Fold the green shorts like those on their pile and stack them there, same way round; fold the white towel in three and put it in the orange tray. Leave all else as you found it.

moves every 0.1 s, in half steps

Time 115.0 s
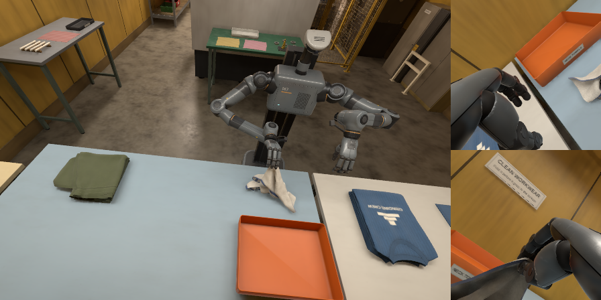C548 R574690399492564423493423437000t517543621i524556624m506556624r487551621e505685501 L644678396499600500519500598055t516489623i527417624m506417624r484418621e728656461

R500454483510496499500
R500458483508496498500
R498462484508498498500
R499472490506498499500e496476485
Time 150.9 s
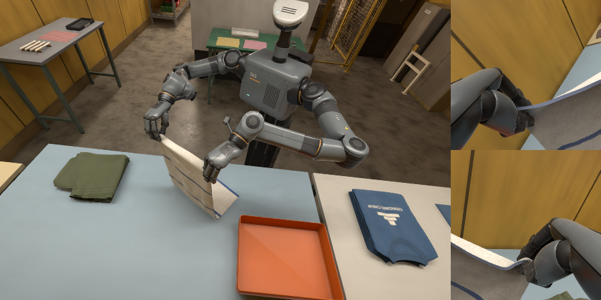C548 R448643387508588452439466428000t516544621i524555625m506555624r487549621e453639513 L497642345472594480562533571000t515460623i524450625m506447626r487453621e616621362

R476536474495502504500 L477536473495500504500
R476536472495502504500 L476536472495500504500
R476538472495500504500 L477538470497500505500
R475536473495500504500 L477536470497500505500
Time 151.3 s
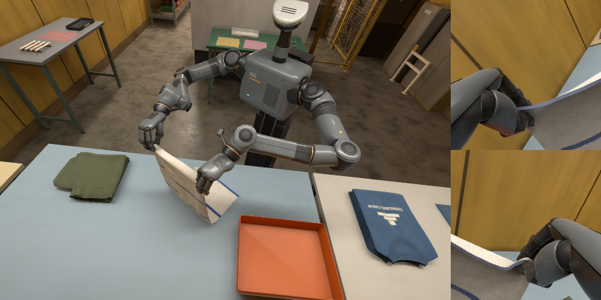C548 R443651381505586450440462430000t516544621i524555625m506555624r487549621e455644510 L492651339469593478561537570000t515460623i524450625m506447626r487453621e612626362

R476536474495500504500 L476536472495500504500
R476536474 L476536472495500504500
R476538474498500503500 L478538471497500505500e483518503
R476536472495500504500 L477538470497500505500
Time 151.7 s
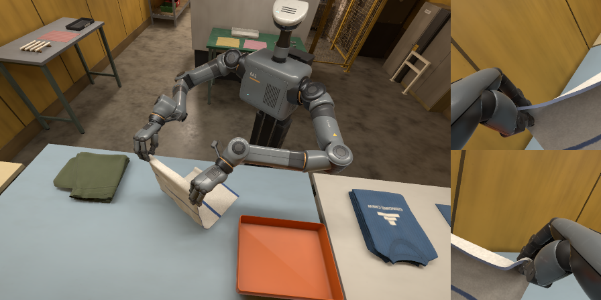C548 R437659375503585447441459430000t516544621i524555625m506555624r487549621e457648505 L486659333467591475560540569000t515460623i524450625m506447626r487453621e608631363

R476536472495502504500 L477536470495500504500
R476538474495502504500 L476536472495500504500
R476536474495500504500 L476536472497500505500
R476536474495500504500 L477538473497498505500
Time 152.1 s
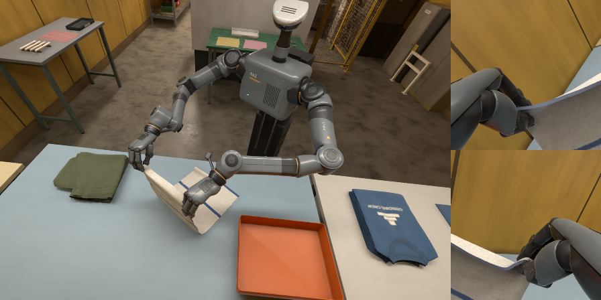C548 R432667369501583445442456432000t516544621i524555625m506555624r487549621e459652500 L481667326465590473559544568000t515460623i524450625m506447626r487453621e603636364

R475534473495500504500 L478538471495498504500
R475536473497500505500 L477538470495500504500
R476536472497500505500 L477536470497500505500
R477538473495500504500 L477536470497500505500
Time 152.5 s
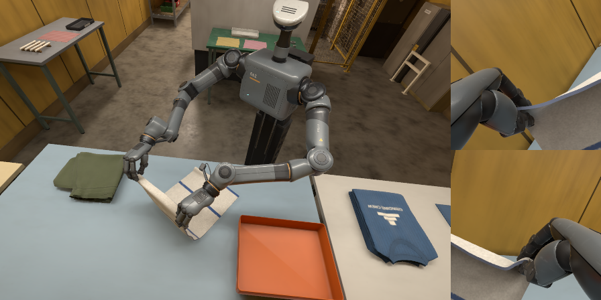C548 R427675362499582442443452433000t516543621i524555625m506555624r487549621e462655494 L476675320463588470558547567000t515460623i524450625m506447626r487453621e597641367

R476538474 L477536470495500504500e469518510
R476536474495502504500 L476536472495500504500e465518513
R475536473495502504500 L476534472497498505500e464520517
R475538473495500504500 L477534470497498505500
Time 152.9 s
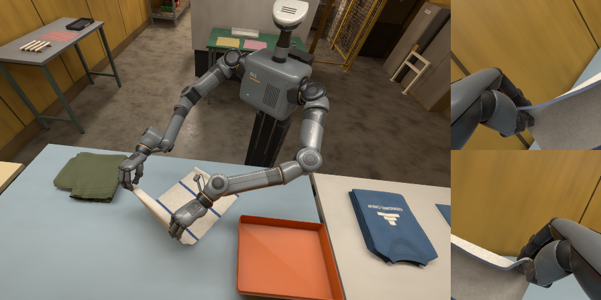C548 R421683356497580440444449435000t516543621i524555625m506555624r487549621e466658486 L470683314461586468557550565000t515460623i524450625m506447626r487453621e590645370

R476536474 L478536471495500504500
R480532477498500503500 L479534474497500505500
R482526481497502505500 L483528479497500505500
R486520486 L488520482
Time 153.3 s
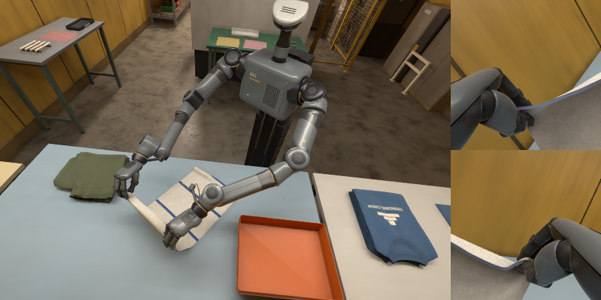C548 R417690351495578438445446436000t516543621i524555625m506555624r487549621e471657476 L466690309459584466556553564000t515460623i524450625m506447626r487453621e582649374

R492514490 L493514488
R496506495 L497504493
hold
R499498502
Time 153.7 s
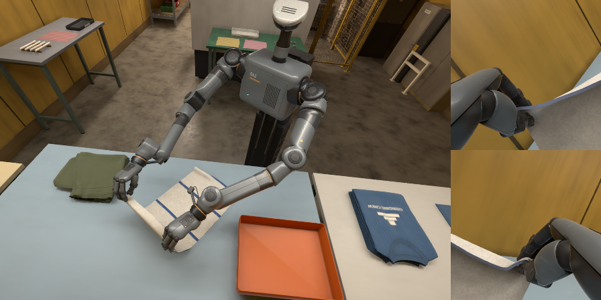C548 R416692350495578438445446436000t516543621i524555625m506555624r487549621e473657473 L465692308458584465555554564000t515460623i524450625m506447626r487453621e579650376

hold
hold
hold
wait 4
L500500500 B501500500
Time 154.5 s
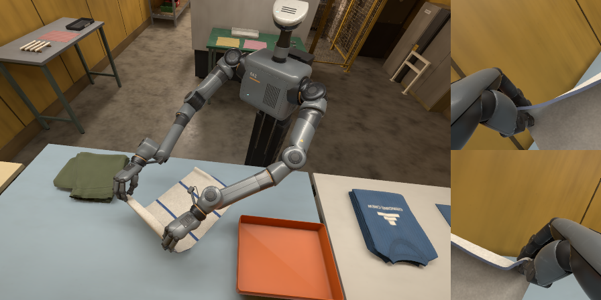C548 R416692350495578438445446436000t516543621i524555625m506555624r487549621e473657473 L465691308458584465555554564000t515460623i524450625m506447626r487453621e579650376

B509500500
B522500500
L496504495500500500500 B532500500
L494510491 B533500500
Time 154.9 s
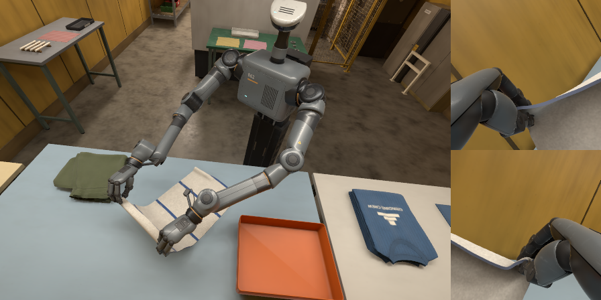C548 R411691345494578438445445437000t516543621i524555625m506555624r487549621e467657467 L460691302458584465555554564000t515460623i524450625m506447626r487453621e573650370

B526500501
B513500501
hold
R514484519496500502500
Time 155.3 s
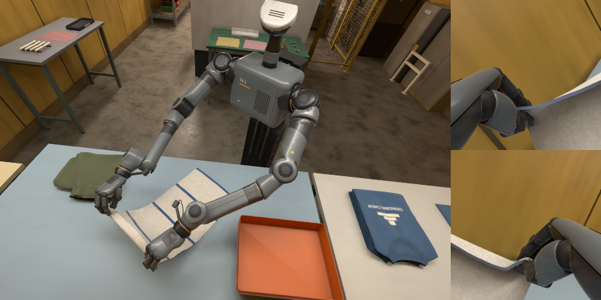C548 R404694336495579439445447436000t516543621i524555625m506555624r487549621e462658463 L453694294459585466555553564000t515460623i524450625m506447626r487453621e570650364

hold
hold
hold
hold
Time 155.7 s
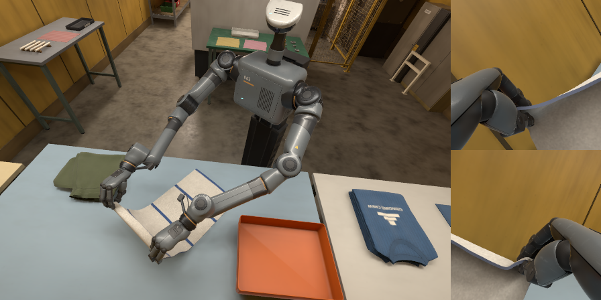C548 R408690340494577437446444437000t516543621i524555625m506555624r487549621e463657462 L457690298458583464555555563000t515460623i524450625m506447626r487453621e570650365

hold
hold
hold
L507492507
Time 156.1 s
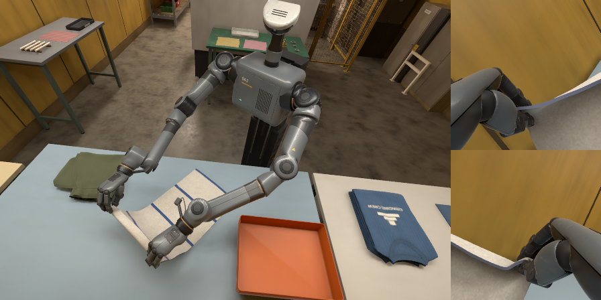C548 R406692338495578437445445437000t516543621i524555625m506555624r487549621e463657461 L455692296458584465555554564000t515460623i524450625m506447626r487453621e569650365

hold
hold
hold
R500500500 L500498500
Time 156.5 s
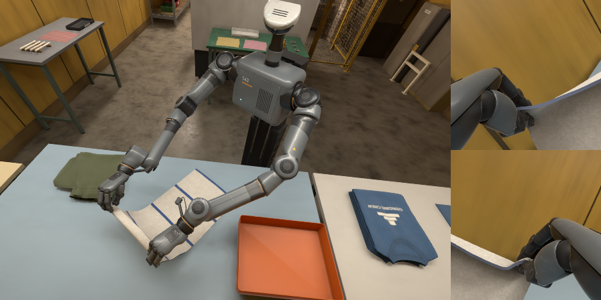C548 R406692338495578437445445437000t516543621i524555625m506555624r487549621e463657461 L455692296459584465555554564000t515460623i524450625m506447626r487453621e569650365

hold
hold
hold
hold
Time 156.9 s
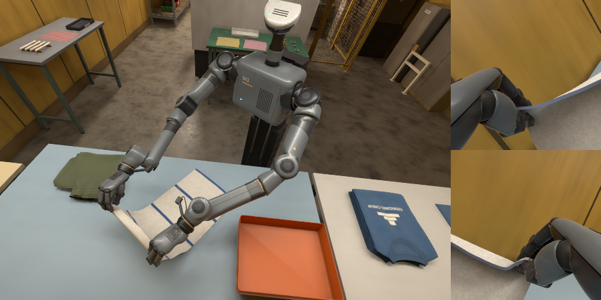C548 R406692339495578437445445437000t516543621i524555625m506555624r487549621e463657461 L455692297458584465555554564000t515460623i524450625m506447626r487453621e569650365

hold
hold
hold
R506502506 L507500504
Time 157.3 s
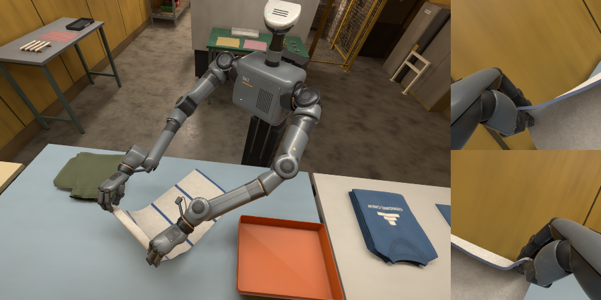C548 R406692339495578437445445437000t516543622i524555625m506555624r487549621e463657461 L455692296458584465555554564000t515460623i524450625m506447626r487453621e569650365

R510504509 L510504509
R518506517 L516506516499500502500
R524506521 L523508523
R530510527497500501500 L529508529497500501500
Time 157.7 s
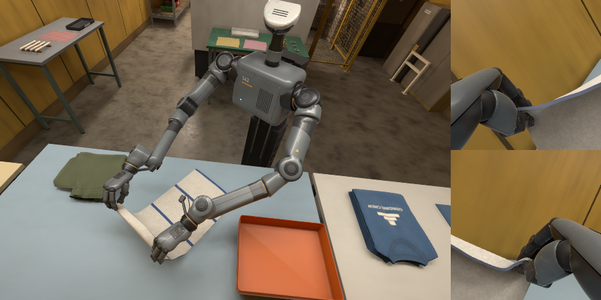C548 R410693342495578437445445437000t516543622i524555625m506555624r487549621e464662466 L459693300458584465555554564000t515460623i524450625m506447626r487453621e574653364

R532510531 L530510530497500501500
R534510532499500502500 L531512533498500503500
R531512533499500502500 L531512533
R531512533496500502500 L531512533498502503500e542514502
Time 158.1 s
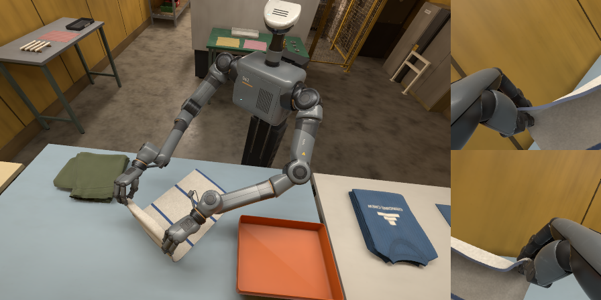C548 R417695349494577436446444437000t516543622i524555625m506555624r487549621e468670475 L465695307457582463554556563000t515460623i524450625m506447626r487453621e584657365

R533512534496500502500 L530512535496502502500e541514504
R533512534496498502500 L531514536496500502500e540516508
R531512536495498504500 L531512536498500503500
R530510535495500504500 L530512535495500504500
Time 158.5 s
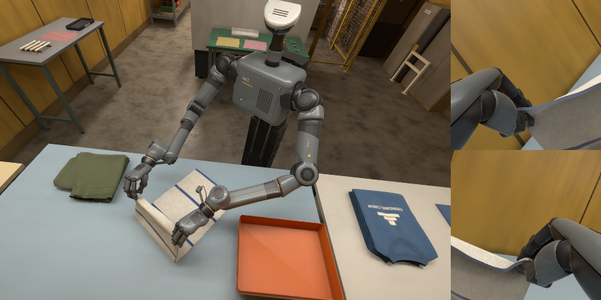C548 R424698356492575434447441439000t516543622i524555625m506555624r487549621e475677484 L472698314455580461553559561000t515460623i524450625m506447626r487453621e593660366

R530512535 L530512535495500504500
R530516535496500502500 L531516533498500503500
R526518532495500504500 L528516531498500503500
R528522531 L525522531495500504500e527512513
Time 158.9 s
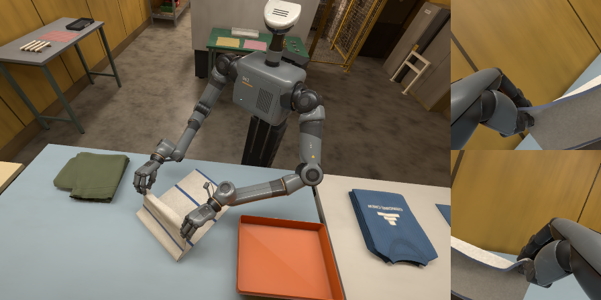C548 R430701364490573432449438441000t516543622i524555625m506555624r487549621e483682491 L478701322453578459551562560000t515460623i524450625m506447626r487453621e600664370

R526524530498500503500 L526524530
R524528528495500504500 L526530530496500502500
R524532528495500504500 L525532527496500502500
R524534526 L524534526497500505500
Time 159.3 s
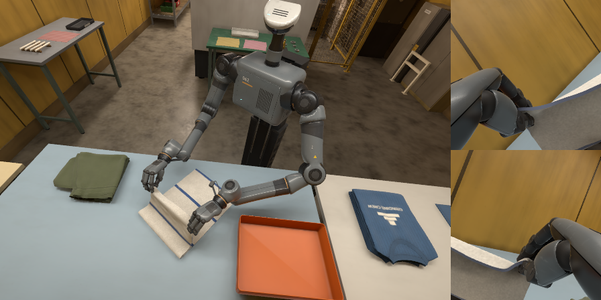C548 R435707370489570430450435443000t516543622i524555625m506555624r487549621e493686495 L484707328452576457550565558000t515460623i524450625m506447626r487453621e606667374

R522536525498500503500 L522536525497502505500
R519538522496500502500 L519538522496502502500
R518538519496500502500 L517538521496500502500
R517538518496500502500 L515538520498500503500
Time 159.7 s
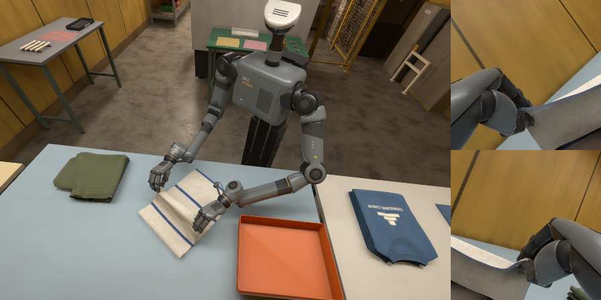C548 R440715375487569428451433444000t516543622i524555625m506555624r487549621e502688497 L488715333449573455548568555000t515460623i524450625m506447626r487453621e609670378

R517540518496500502500 L517540518498500503500
R515542517498500503500 L514540514498500503500
R514542514498500503500 L514544514496500502500
R511540512496500502500 L511540512
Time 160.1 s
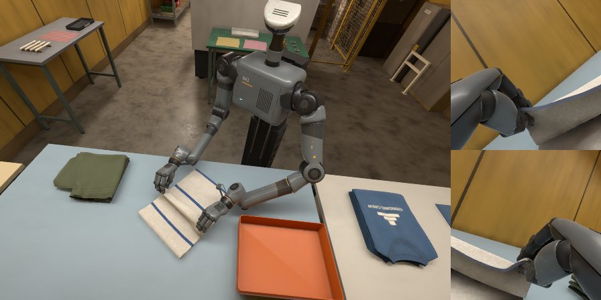C548 R443724379486567427453430446000t516543622i524555625m506555624r487549621e509689496 L491724337448571453547570554000t515460623i524450625m506447626r487453621e609672380

R509536508 L508536510499500502500
R506528506499500502500 L506526506499500502500
R504518505 L504518505
R502510504 L501510503
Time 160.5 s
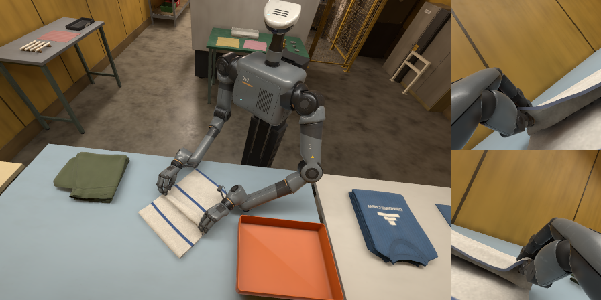C548 R445730380485565426454429447000t516543622i524555625m506555624r487549621e511689494 L493730338447570452546571553000t515460623i524450625m506447626r487453621e608674381

hold
hold
hold
R496492495 L498492496
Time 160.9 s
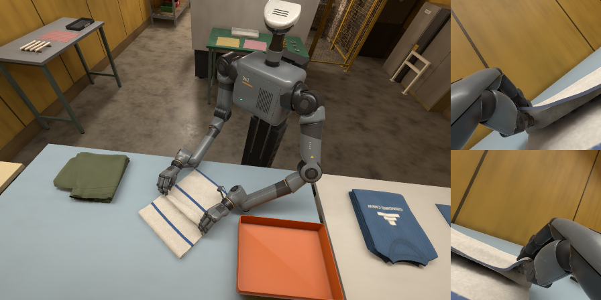C548 R445730380485566426454429447000t516543622i524555625m506555624r487549621e511689494 L493730338447570452546571554000t515460623i524450625m506447626r487453621e607674381

R494482491 L496482492e502492489
R489472488501500498500 L491472489501500498500
R484466484 L487466484
R480458479502498497500 L483458479504500498500
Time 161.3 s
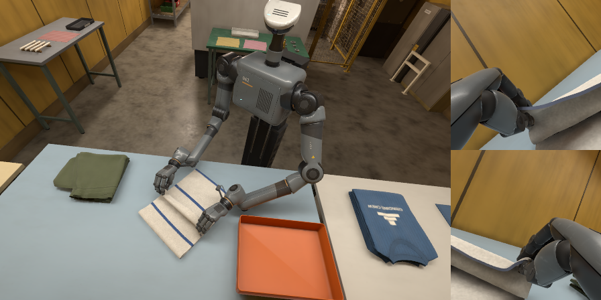C548 R442724377486566427453430446000t516543622i524555625m506555624r487549621e508689494 L490724335448572453547570554000t515460623i524450625m506447626r487453621e608672380

R478454475504498498500 L478456475
R476456474504500498500 L475454473504500498500
R473458472502500497500 L476458472
R472460469505500496500 L475458469503500495500
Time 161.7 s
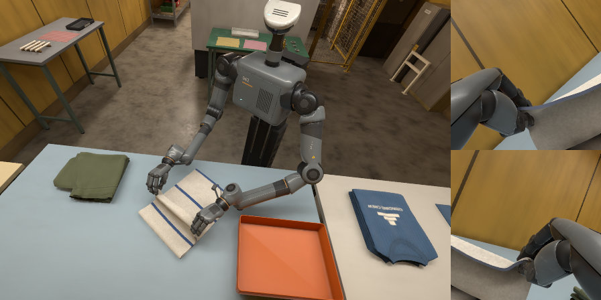C548 R436715371488569428452433444000t516543622i524555625m506555624r487549621e499687493 L485714329450574455548567556000t515460623i524450625m506447626r487453621e606671377

R471458468505500496500 L472458467506500494500e478484478
R469460467505500496500 L469460467505500496500e475480476
R469460464506500494500 L469460464505500496500
R467466463506500494500 L467466463506500494500
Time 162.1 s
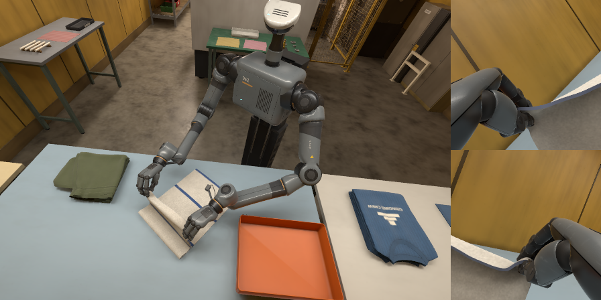C548 R430706363491572431449437441000t516543622i524555625m506555624r487549621e487683490 L478706322452578459551563559000t515460623i524450625m506447626r487453621e600667372

R465472462505500496500 L466470460505500496500
R466480460505500496500 L466480460505500496500
R466488460505500496500 L466488460505500496500
R465494459505500496500 L465494459503500495500e452478485
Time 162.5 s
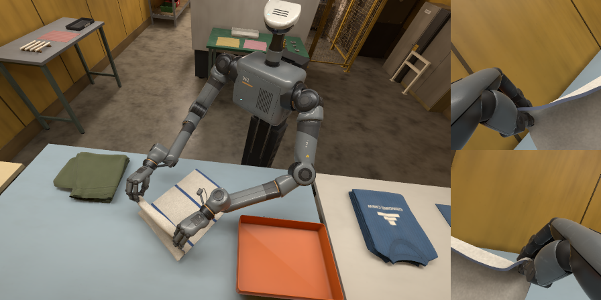C548 R422703354493575434447441438000t516543622i524555625m506555624r487549621e476677482 L471703313455581462553559561000t515460623i524450625m506447626r487453621e591663369

R464500461505502496500 L466500460503500495500
R467502463504502498500 L467502463504500498500
R472504467504500498500 L471506468504500498500
R478504475 L480506477
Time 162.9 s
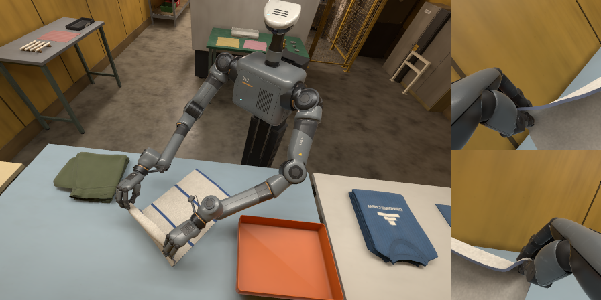C548 R415704347495577436446444437000t516543622i524555625m506555624r487549621e471670471 L464704305457583464555556563000t515460623i524450625m506447626r487453621e581660368

R484504484501500498500 L487504484501500498500
R494502491 L494500491
hold
hold
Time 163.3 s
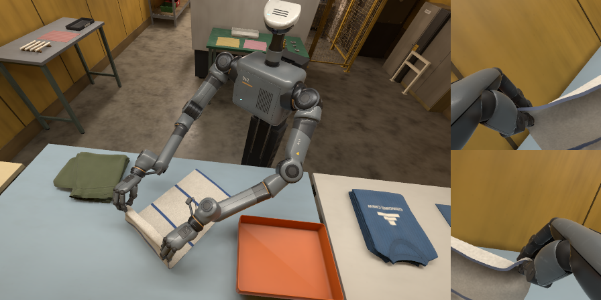C548 R414704345496577437445445437000t516543622i524555625m506555624r487549621e470667467 L462704303457583465555555563000t515460623i524450625m506447626r487453621e577659368

hold
R504504505 L503506502
R506510509499500502500 L506512506
R510518514498502503500 L511518512496498502500
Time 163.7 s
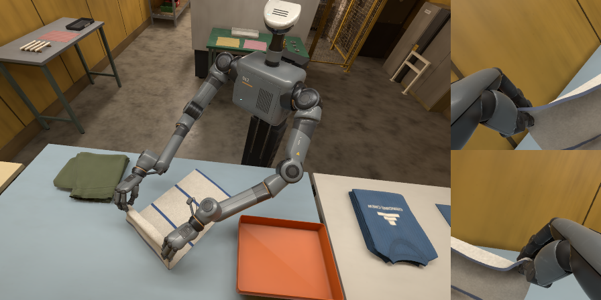C548 R415706346495577436446444437000t516543622i524555625m506555624r487549621e471669468 L463706304457583464555556563000t515460623i524450625m506447626r487453621e578660369

R515522517498502503500 L513520516495498504500
R520526521495500504500 L518526519495500504500
R520528523494500506500 L520528523495500504500
R522530525495500504500 L522530525497500505500
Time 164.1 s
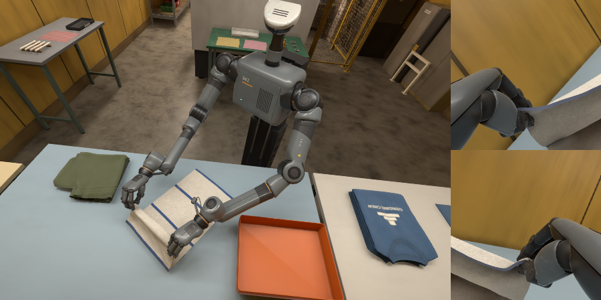C548 R419711351492574434447440439000t516543622i524555625m506555624r487549621e478675471 L467711309455580461553560561000t515460623i524450625m506447626r487453621e581665372

R524528526495500504500 L522528525496500507500
R523526527495500504500 L522526525494500506500e524512507
R523526527495500504500 L523524527495500504500
R523524527495500504500 L524524528495500504500
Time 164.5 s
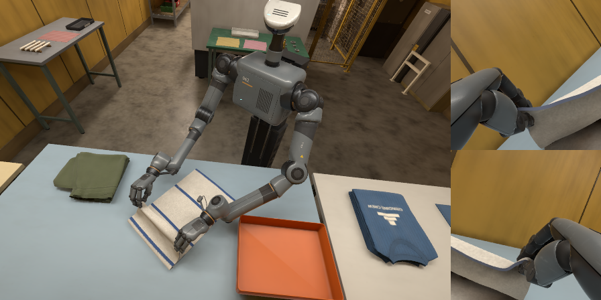C548 R424717357490572431449437442000t516543622i524555625m506555624r487549621e486680475 L472717315452577457550564558000t515460623i524450625m506447626r487453621e587668374

R525522527495500504500 L525524527495500504500
R524524528497500505500 L524524528495500504500
R526524530497500505500 L524524528497500505500
R524522528495500504500 L524522528498502503500
